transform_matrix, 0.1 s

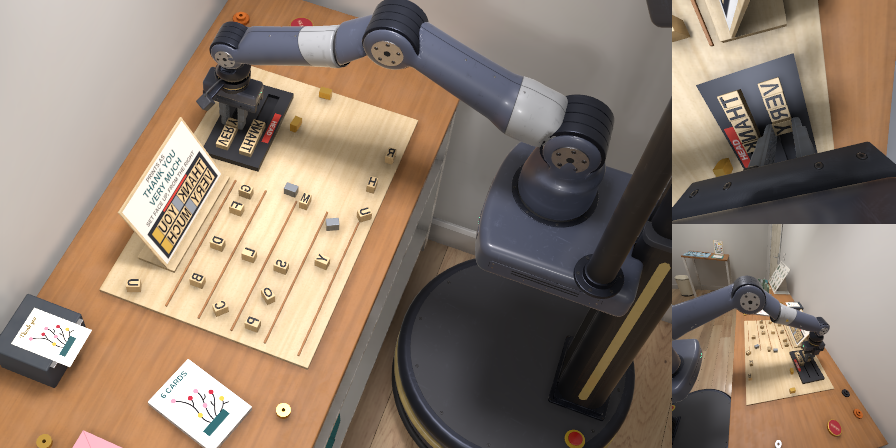R 719 30 41, 4 0 -100, 100 5 4, 24. Base. Camera 114 1168 1617, 17 -52 -84, -93 -36 4
matrix: -0.052 0.998 0.040 0.719 0.999 0.052 0.001 0.030 -0.001 0.040 -0.999 0.041; gripper: 0.024
base: 0.000 0.000 0.000

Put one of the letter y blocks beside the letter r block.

matrix: -0.052 0.999 -0.003 0.721 0.999 0.052 -0.002 0.032 -0.002 -0.003 -1.000 0.036; gripper: 0.015
